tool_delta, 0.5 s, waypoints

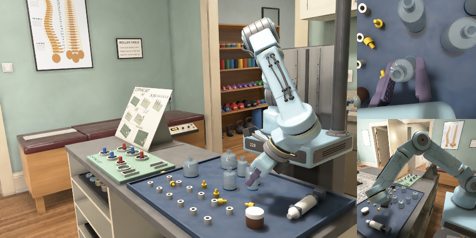R 192 313 744, -47 82 33, 57 0 82, 30. Base. Camera 373, -1 18 98, 100 6 0

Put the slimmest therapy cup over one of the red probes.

R647502506498500503496 B500500500
